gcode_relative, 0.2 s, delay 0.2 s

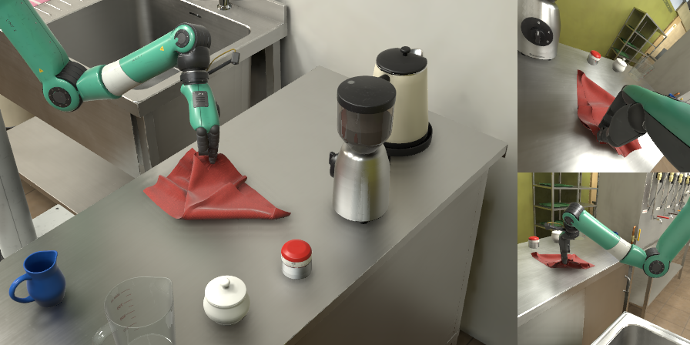R 630 190 960, 0 0 -100, 74 -67 0, 0, tips 22 48 154, 26 66 156, 8 54 80. Camera 1729 -768 2027, -55 56 -61, 73 68 -4

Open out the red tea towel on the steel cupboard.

G91 G1 X-2.5 Y2.3 Z-8.1 A-0.1 B-0.5 C-1.5 S0.0
